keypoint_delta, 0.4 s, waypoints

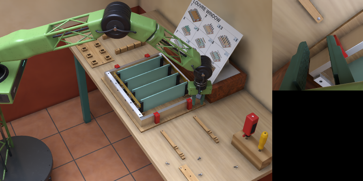R 303 1420 1395, 0 100 0, -100 0 -7, 30. Base. Camera 1493, 0 69 73, 100 1 0

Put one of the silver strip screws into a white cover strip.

R496503379498501479504501521 B500500500
